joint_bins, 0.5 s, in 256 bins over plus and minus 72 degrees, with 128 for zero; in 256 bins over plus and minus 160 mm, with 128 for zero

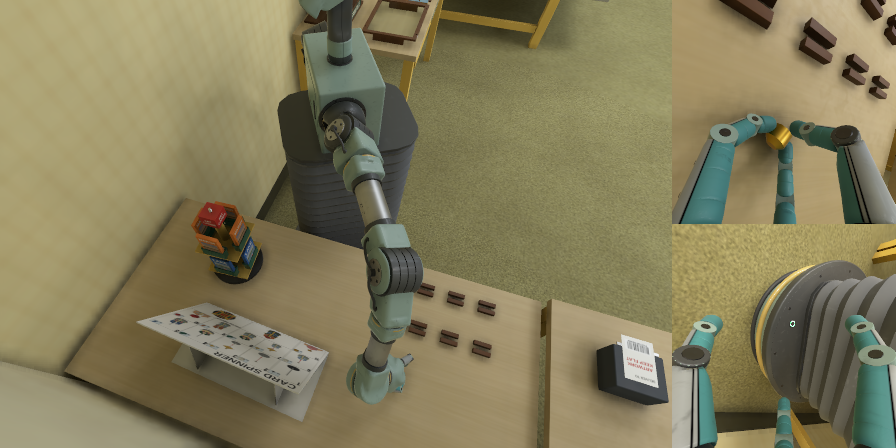R joints -20 35 -55 43 -56 33 36, -79 -313 407, -12 48 -87, 42 82 39, 142, tips 0 -82 147, 71 41 147, -71 41 147. L joints 48 95 -117 66 -82 73 138, -11 698 765, -50 -19 -85, -79 -30 53, 21, tips 0 16 144, 19 -8 145, -18 -8 145. Torso joints 367. Base. Camera 189 850 1820, -9 -53 -85, -98 19 -1

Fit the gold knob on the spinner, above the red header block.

128 128 128 128 128 128 128 255 128 128 128 128 128 128 128 128 128 135 144 120 148 140 93 136 12 128 128 128 128 128 128 128 128 128 128 128 128 128
